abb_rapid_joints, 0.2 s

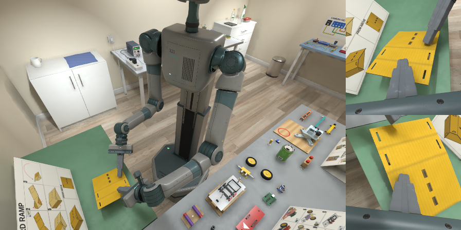R joints -1 -4 -3 104 22 -62 145, 591 -85 861, 62 41 -67, 55 -83 0, 0. L joints 32 11 -25 73 67 -76 98, 665 12 924, 9 -76 -64, -98 5 -20, 0. Torso joints 905. Base. Camera 850 404 1774, -63 -38 -68, -55 83 4
T_ROB_R: MoveAbsJ [-1.3,-4.1,-3.1,103.8,22.1,-61.6,144.7], vmax, fine, tool0;
T_ROB_R: g_MoveTo 0.0;
T_ROB_L: MoveAbsJ [31.6,11.2,-24.5,72.6,66.9,-75.7,98.5], vmax, fine, tool0;
T_ROB_L: g_MoveTo 0.0;
Set_torso [904.8];
Set_base [0.0,0.0,0.0];

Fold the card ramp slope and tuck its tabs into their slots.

T_ROB_R: MoveAbsJ [-1.3,-4.1,-3.2,103.5,21.9,-61.4,144.7], vmax, fine, tool0;
T_ROB_R: g_MoveTo 0.2;
T_ROB_L: MoveAbsJ [31.7,11.1,-24.5,72.3,66.9,-75.6,98.3], vmax, fine, tool0;
